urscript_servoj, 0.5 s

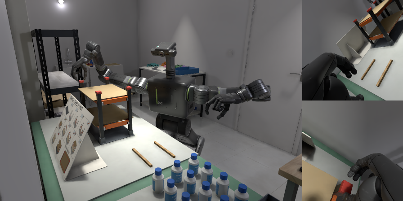R joints 150 83 -93 103 79 -112 38, 359 -500 336, 0 -1 -100, 88 -48 0, 33, tips 15 22 125, 23 70 126, 6 70 126, -10 40 66, -22 39 59. L joints 85 111 -60 112 154 -71 -60, 304 372 243, 21 -38 -90, -43 79 -43, 44, tips 15 -17 124, 24 -76 126, 7 -76 125, -10 -40 66, -21 -39 59. Torso joints 220. Base. Camera 1225 610 598, -80 -51 -30, -54 84 0
servoj([2.6232, 1.4441, -1.6153, 1.7936, 1.3813, -1.9556, 0.6692]) # right
rq_move(168) # right
set_thumb([0.015, 0.022, 0.125]) # right
set_index([0.023, 0.070, 0.126]) # right
set_middle([0.006, 0.070, 0.126]) # right
set_ring([-0.010, 0.040, 0.066]) # right
set_little([-0.022, 0.039, 0.059]) # right
servoj([1.4826, 1.9453, -1.0429, 1.9614, 2.6932, -1.2370, -1.0406]) # left
rq_move(138) # left
set_thumb([0.015, -0.017, 0.124]) # left
set_index([0.024, -0.076, 0.126]) # left
set_middle([0.007, -0.076, 0.125]) # left
set_ring([-0.010, -0.040, 0.066]) # left
set_little([-0.021, -0.039, 0.059]) # left
set_torso([0.220])
set_base([0.000, 0.000, 0.0000])

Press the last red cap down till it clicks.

servoj([2.5995, 1.4813, -1.6194, 1.8399, 1.3778, -1.9329, 0.6841]) # right
rq_move(169) # right
set_thumb([0.015, 0.023, 0.124]) # right
set_middle([0.006, 0.070, 0.125]) # right
set_little([-0.021, 0.039, 0.058]) # right
rq_move(136) # left
set_index([0.024, -0.076, 0.125]) # left
set_base([0.000, 0.000, 0.0002])
